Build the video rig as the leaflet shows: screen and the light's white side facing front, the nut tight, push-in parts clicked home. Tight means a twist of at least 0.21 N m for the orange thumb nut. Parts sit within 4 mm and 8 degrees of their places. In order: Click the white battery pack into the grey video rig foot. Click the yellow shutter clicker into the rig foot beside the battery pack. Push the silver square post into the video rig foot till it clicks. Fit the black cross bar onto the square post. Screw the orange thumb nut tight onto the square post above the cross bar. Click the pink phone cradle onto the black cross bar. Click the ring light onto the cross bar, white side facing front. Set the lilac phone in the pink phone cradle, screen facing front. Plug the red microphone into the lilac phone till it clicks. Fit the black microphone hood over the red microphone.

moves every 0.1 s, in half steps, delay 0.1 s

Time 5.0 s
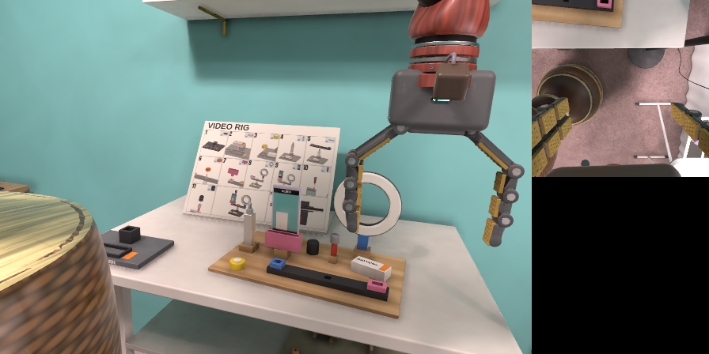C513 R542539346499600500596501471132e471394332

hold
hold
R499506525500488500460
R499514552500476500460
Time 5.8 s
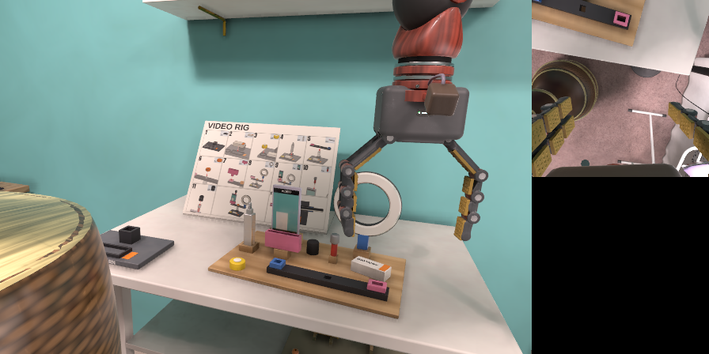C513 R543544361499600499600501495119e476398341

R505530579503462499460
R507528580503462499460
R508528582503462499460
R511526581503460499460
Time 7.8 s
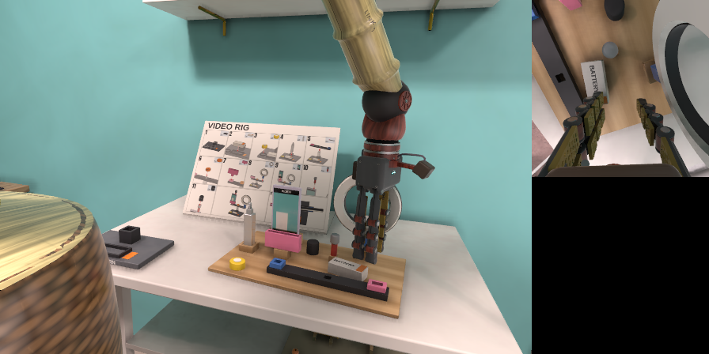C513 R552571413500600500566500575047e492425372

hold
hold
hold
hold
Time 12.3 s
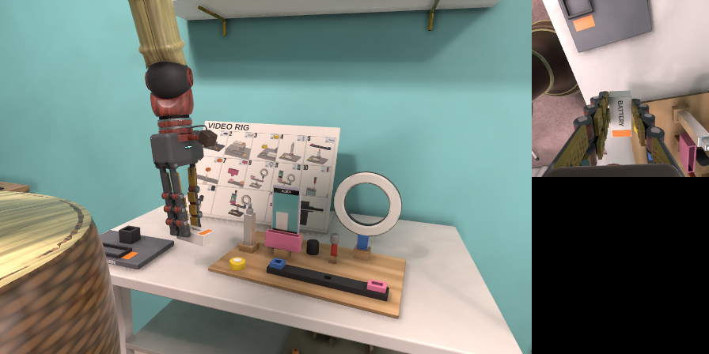C513 R456564420511599495547499588031e433402378

R390508524501472503500
R390508524501482503500
R392508525
R394508524
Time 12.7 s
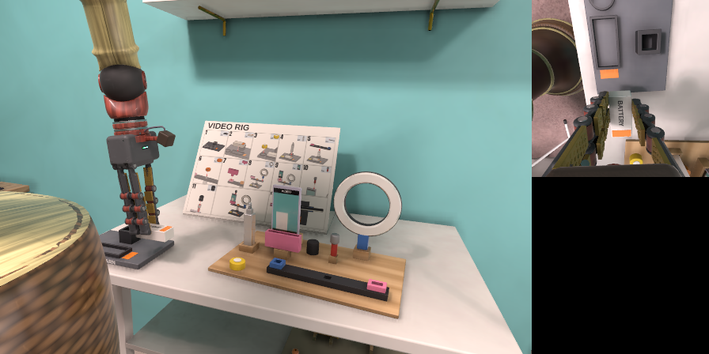C513 R432566425512599496531500595031e421403381

R403510522
R423512518
R448512511
R475508507
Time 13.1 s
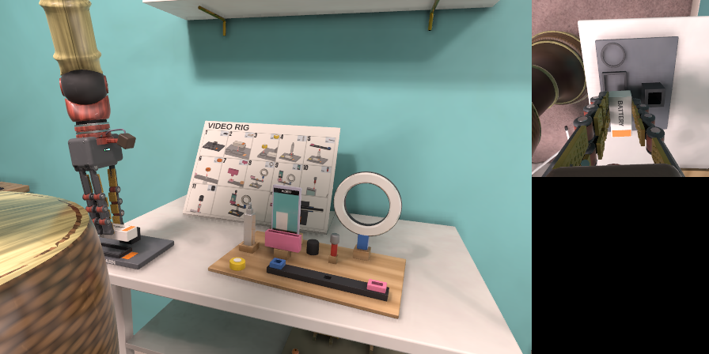C513 R416568428512599496531500595031e412406385

R492506500
R501502498
hold
hold
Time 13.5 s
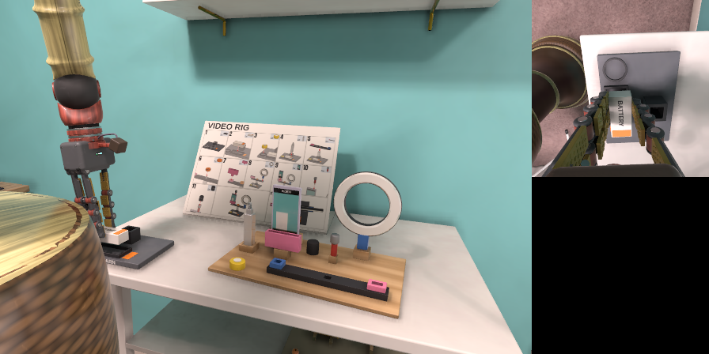C513 R414570429511599496531500595031e412407386

hold
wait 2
R503496497
hold
hold
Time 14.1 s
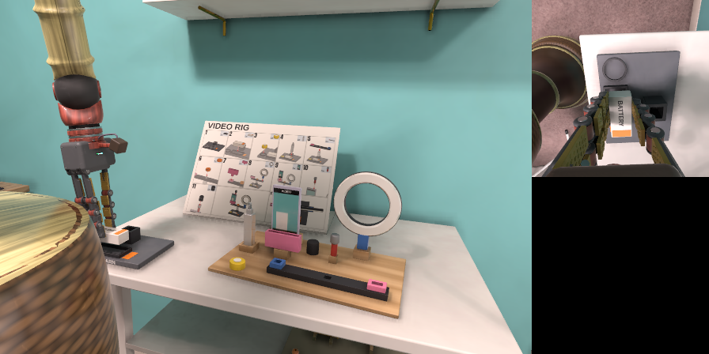C513 R415570429511599496531500595031e412407386

hold
R502498494
R503498490
R502498488
R502500488
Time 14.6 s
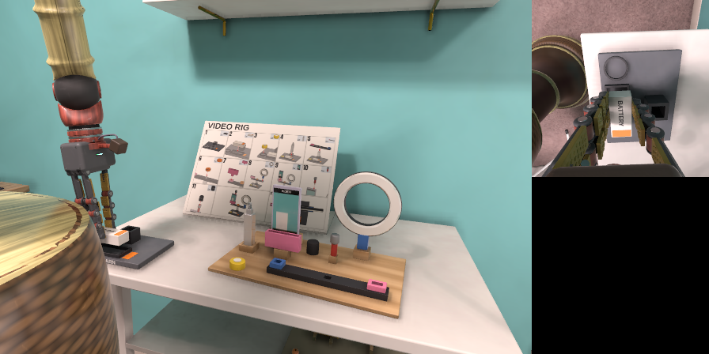C513 R415570428511599496532500595031e412407385

R500504492
R502506494
R501508498
R503508499
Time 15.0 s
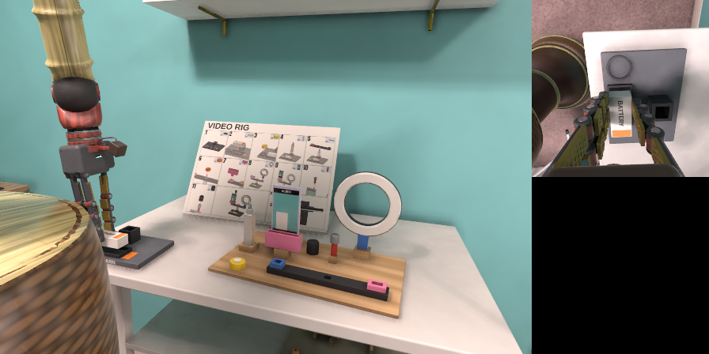C513 R415572427511599496532500595031e412408386

R501508498
R501506496
R501506496
R503508499
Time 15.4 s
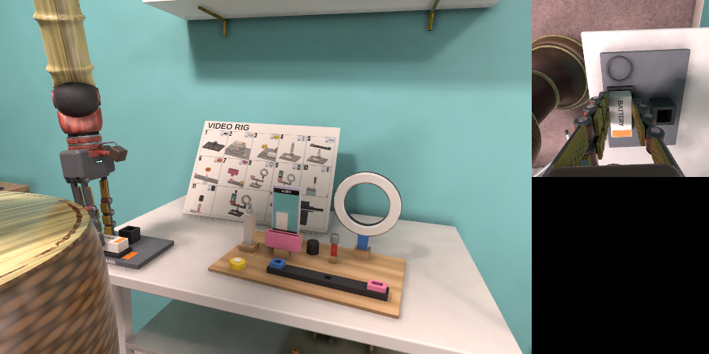C513 R415574427511599496531500595031e412409387

R501510496
R501510496
R501514496
R501516496
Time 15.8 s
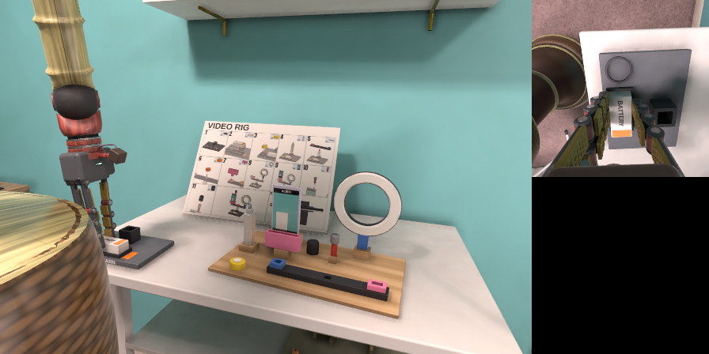C513 R415575427512599496532500595031e411410388

R501518496
R501516496
hold
hold
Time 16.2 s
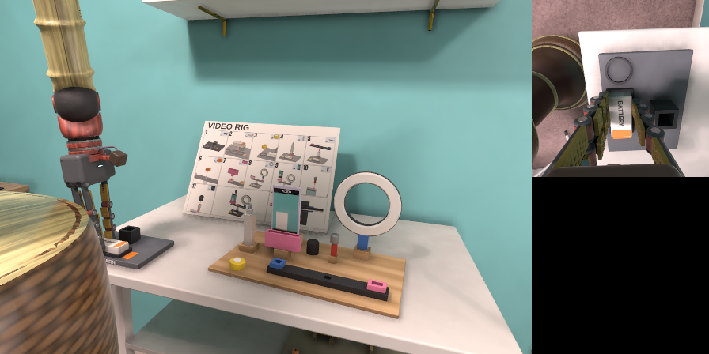C513 R415576427512599496532500595031e411411389

R501510496
R501504496
R501498496
R501492496
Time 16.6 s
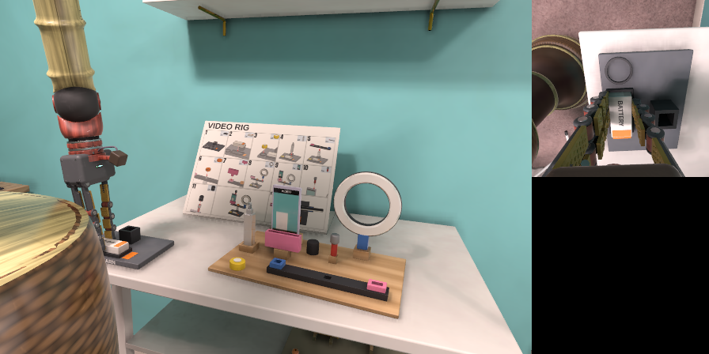C513 R415576427511599496532500595031e411411389

hold
hold
R501492496500500500513
hold
hold
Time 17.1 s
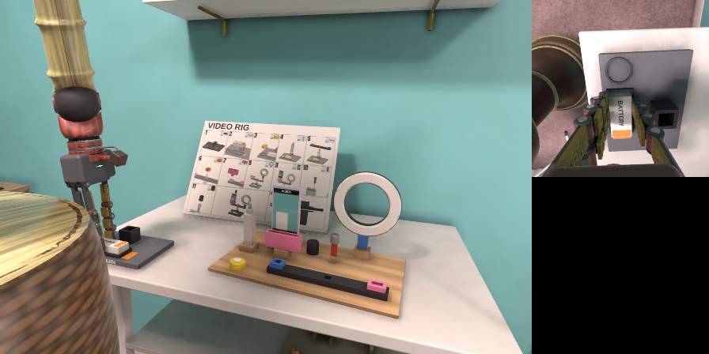C513 R415576427511599497531500595031e412410388

hold
hold
hold
R503494499500502500500
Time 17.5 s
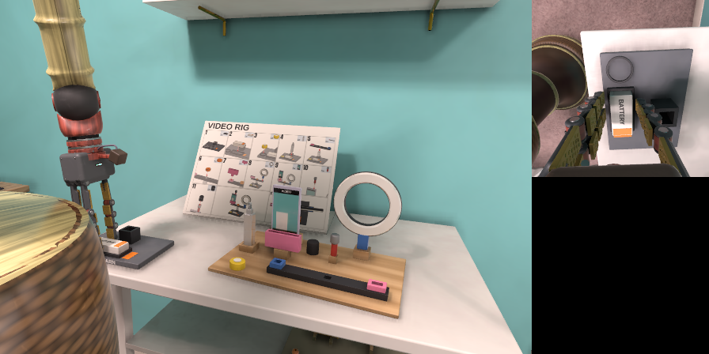C513 R415575427511599496531500595044e412410388

R505468497502506501500
R509440497501512503500
R530418492501522503500
R553418485501530504500
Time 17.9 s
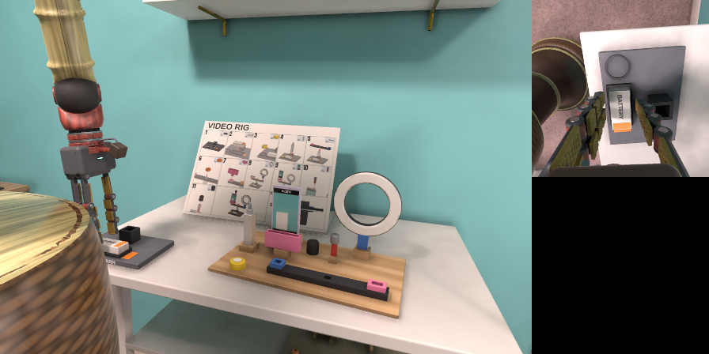C513 R417566427510599496539499592044e414403382

R575430481501536504500
R590448480501538504500
R600468481501538503500
R607486481501538503500
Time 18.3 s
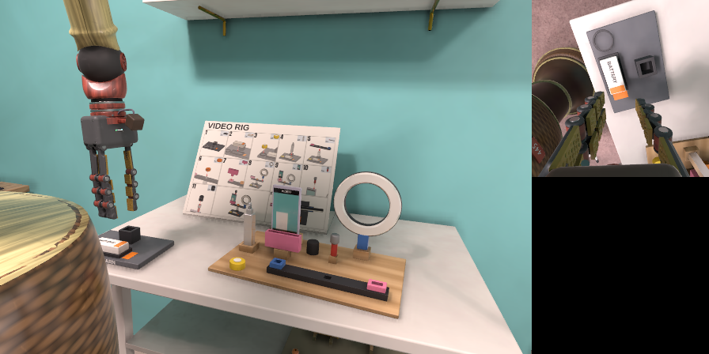C513 R434555424505600496561500579044e424396373

R609500479501538503500
R609510479501540503500
R607518479502540501500
R605526478502538501500
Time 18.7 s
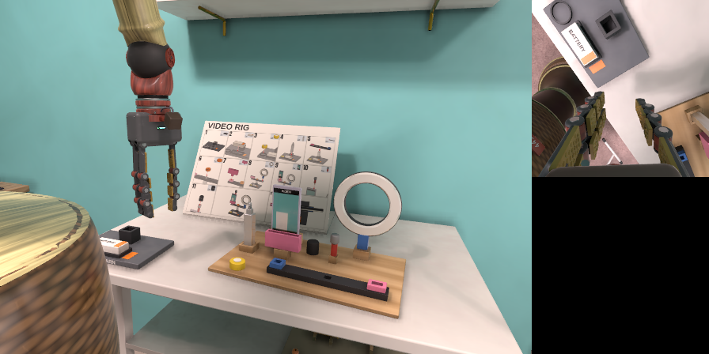C513 R455556420501600496580501560044e436397372

R603534480504538499500
R602540481504538499500
R598544482504538499500
R593544483504536499500
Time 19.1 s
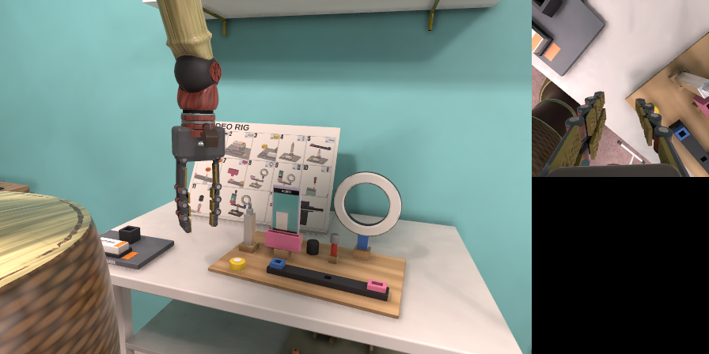C513 R475564418499600499593501537044e450403374

R576542484503528499500
R554536487503520499500
R527522494
hold
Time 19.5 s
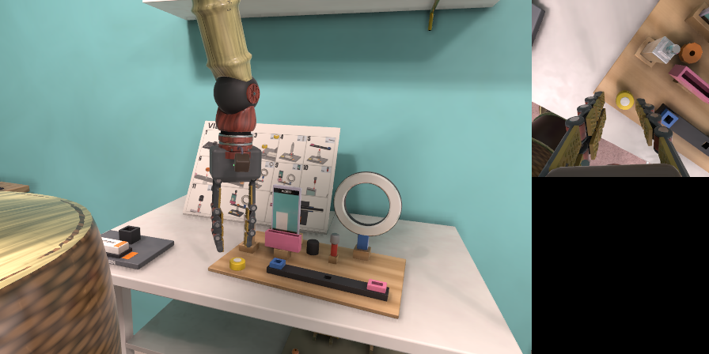C513 R487572416498600501597501523044e459409376

R499498497
hold
hold
hold
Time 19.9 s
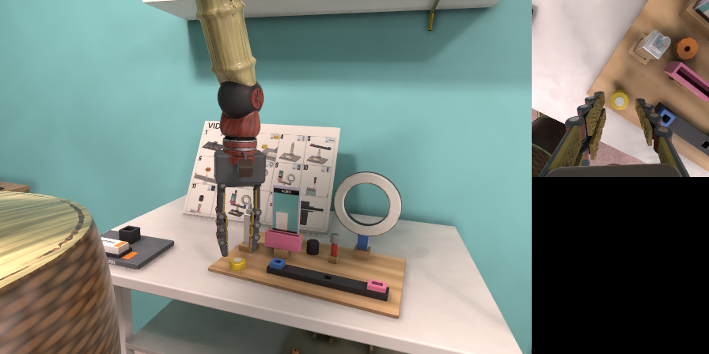C513 R487572416499600501597501523044e459409376

hold
R498498499
hold
R496498499
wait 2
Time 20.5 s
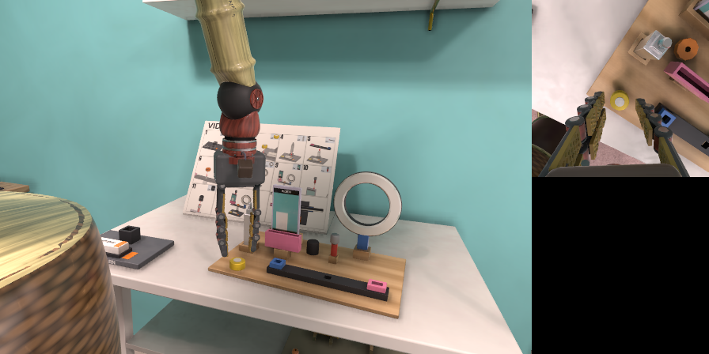C513 R486572416499600501597501523044e459409376

hold
R499514497
R499530496
R499536496
R501526498
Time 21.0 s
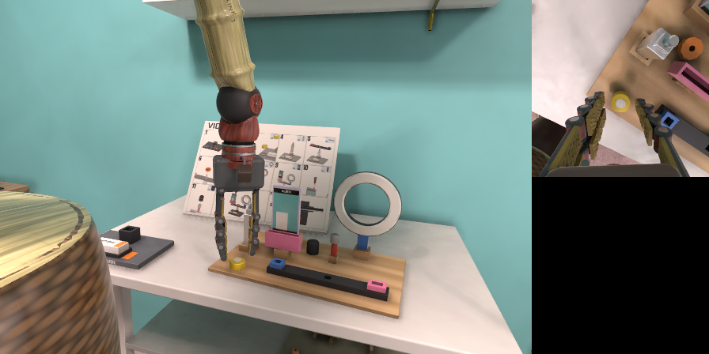C513 R486576415499600500597501523044e461413379

R500512500
hold
hold
R497496497500500500474
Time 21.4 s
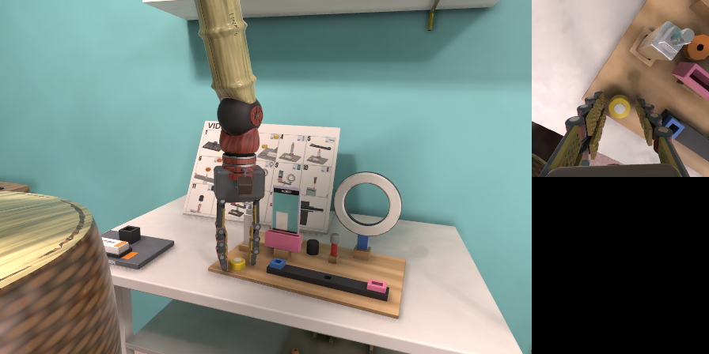C513 R487579415499600501597501523044e461414380

hold
hold
hold
hold
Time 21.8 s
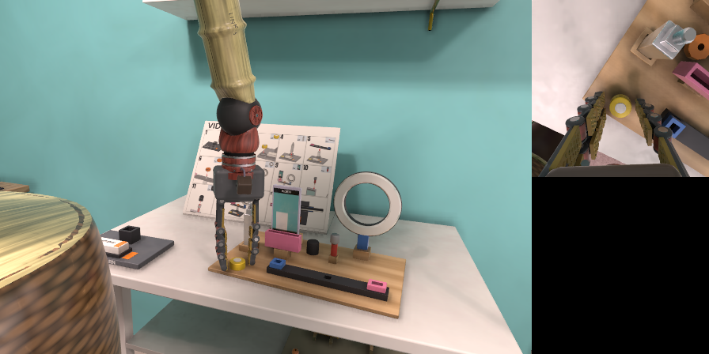C513 R486579415499600500597501523038e461414380

hold
hold
hold
hold
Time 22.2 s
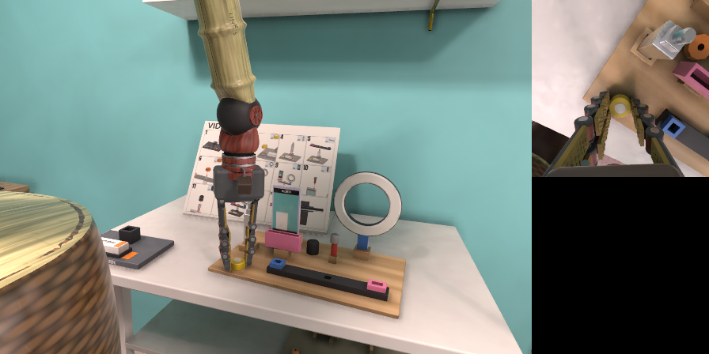C513 R486579415499600500597501523029e461414380

hold
R498496499
R485482502
R467468504
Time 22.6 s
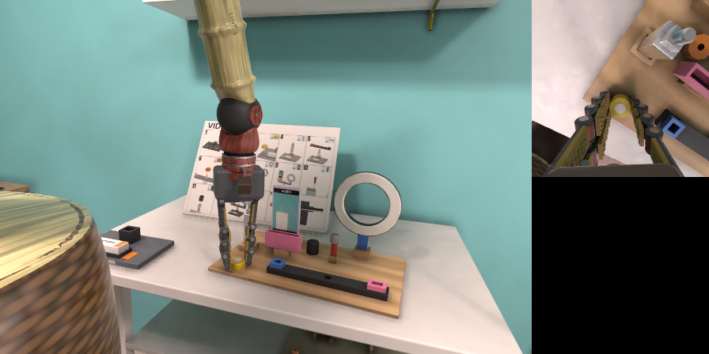C513 R486579415499600500597501523029e460414379

R438454510
R414452513
R398454519500492500500
R393460521499484502500
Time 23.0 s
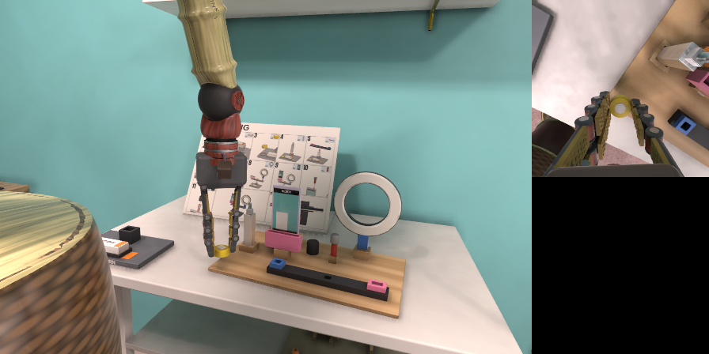C513 R471569418500600501597499525029e449406377

R390464524499474502500
R388468524499466502500
R386476523499460502500
R384484523499460502500
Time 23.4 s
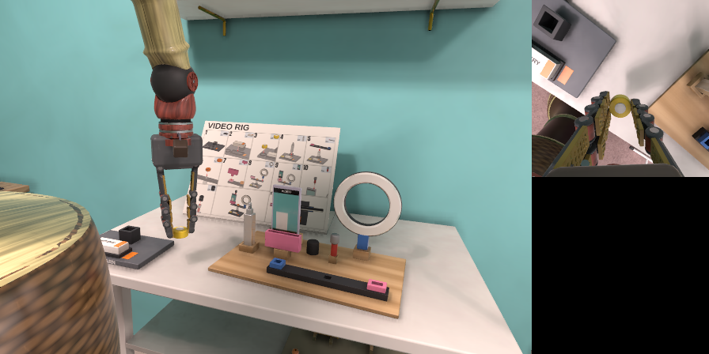C513 R451564422501600500591499541029e434401377

R384494523501460503500
R384502523501462504500
R385510521501462504500
R387516519499460502500
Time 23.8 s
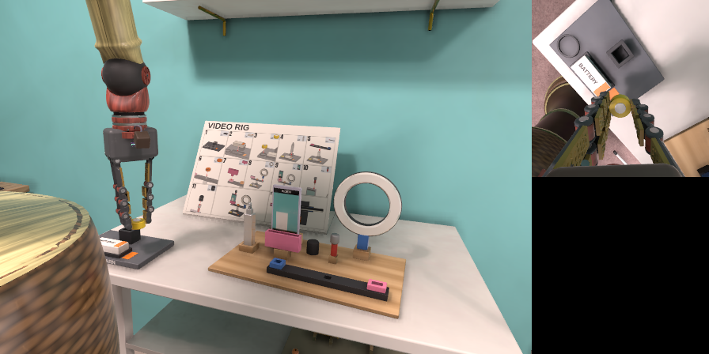C513 R425564427501600500575499567029e422401379

R392526519499460502500
R400532517501464503500
R427538513501476504500
R456538505501486504500
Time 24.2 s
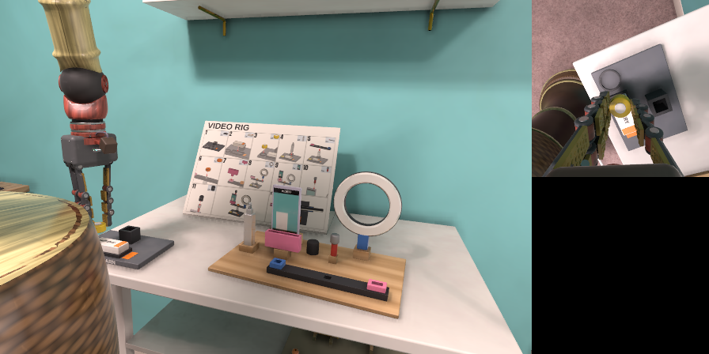C513 R407569430501600500558499581029e411406385

R483528501
R498512499
R503502499
hold
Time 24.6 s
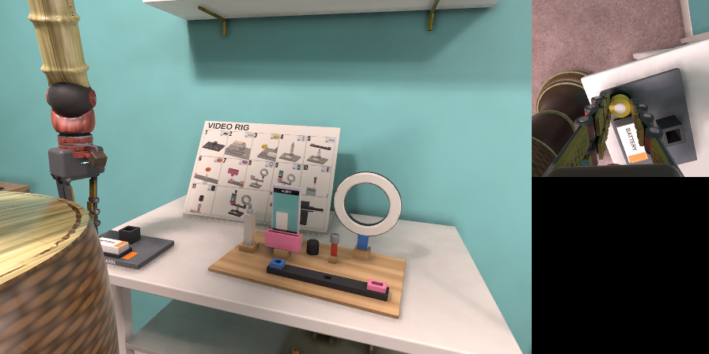C513 R404574431499600500555500583029e410409388

hold
hold
R501496498
hold
